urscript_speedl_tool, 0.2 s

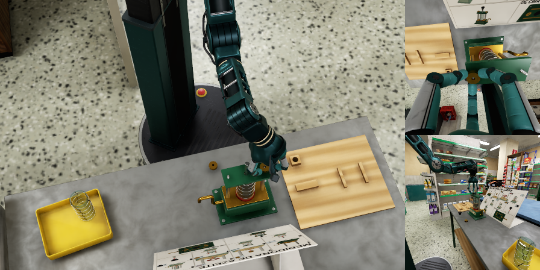R 120 1443 689, 0 100 0, -93 0 38, 23, tips 0 -19 151, 18 11 152, -17 10 152. Base. Camera 1668, -3 88 48, 100 4 0

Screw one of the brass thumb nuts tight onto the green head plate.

speedl(in_tool([0.001, -0.002, 0.002, -0.03, -0.01, -1.77]), a=5)
rq_move(215)
set_thumb([0.000, 0.000, 0.000])
set_index([0.000, 0.000, 0.000])
set_middle([0.000, 0.000, 0.000])
set_base([0.000, 0.000, 0.00])
